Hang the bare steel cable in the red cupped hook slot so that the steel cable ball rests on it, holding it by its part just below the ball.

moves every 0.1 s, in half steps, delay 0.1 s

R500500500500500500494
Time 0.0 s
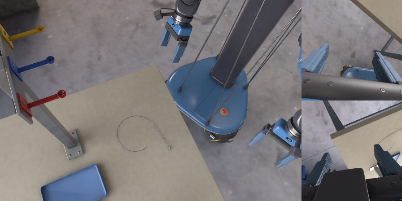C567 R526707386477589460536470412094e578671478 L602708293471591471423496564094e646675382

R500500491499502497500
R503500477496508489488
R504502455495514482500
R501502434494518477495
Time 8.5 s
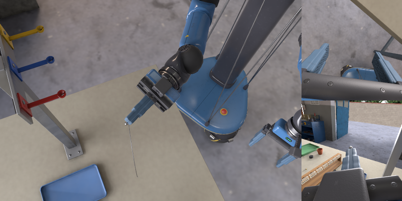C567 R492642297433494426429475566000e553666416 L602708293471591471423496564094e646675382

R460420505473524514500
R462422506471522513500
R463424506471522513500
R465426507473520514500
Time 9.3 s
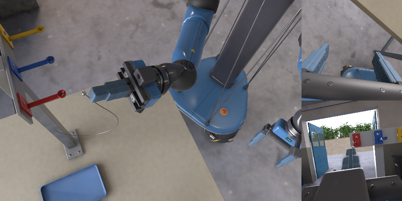C567 R476611299420457459456496590000e547655399 L602708293471591471423496564094e646675382

R488478505491506505500
R494486504494504504500
R497494501
hold
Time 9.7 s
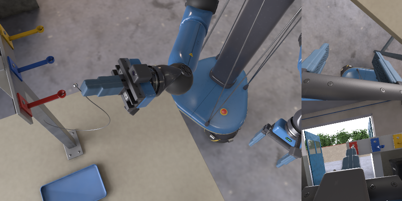C567 R474606300420452465460500592000e545651395 L602708293471591471423496564094e646675382

hold
hold
hold
hold
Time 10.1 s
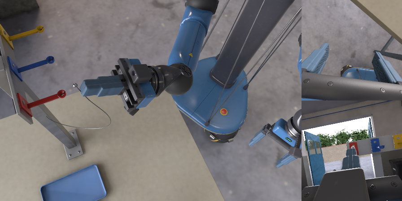C567 R474606300420452465460500592000e545651395 L602708293471591471423496564094e646675382

hold
hold
hold
hold
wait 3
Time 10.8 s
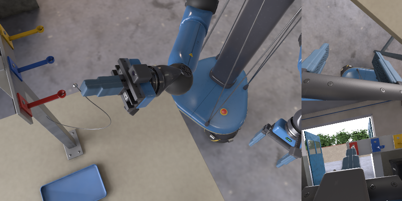C567 R474606300420452465460500592000e545651395 L602708293471591471423496564094e646675382

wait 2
R489500495507498504500
R477500488514498507500
R478498491511498505500
R485500495
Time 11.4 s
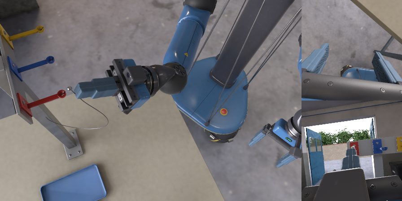C567 R471606298422451461459493591000e544651395 L602708293471591471423496564094e646675382

R488500496
R489500495
R493504496
R498506499
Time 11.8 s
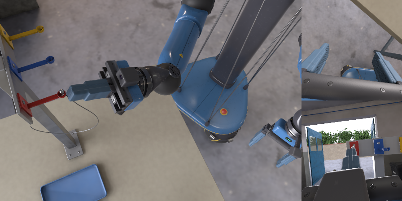C567 R468606297422451460459492591000e542649394 L602708293471591471423496564094e646675382

R499506502
R499508502
hold
R500500500
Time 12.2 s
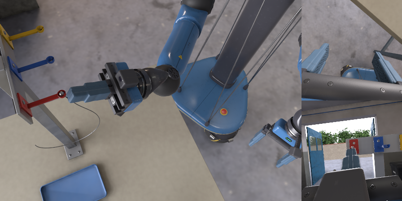C567 R468608297422451460459492591000e542649394 L602708293471591471423496564094e646675382

hold
hold
R500500500
hold
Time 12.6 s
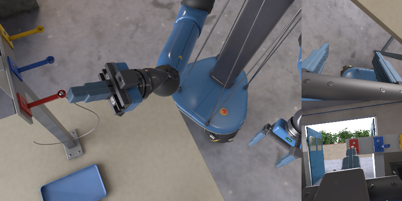C567 R468608297422451460459492591000e542649394 L602708293471591471423496564094e646675382

hold
hold
hold
hold
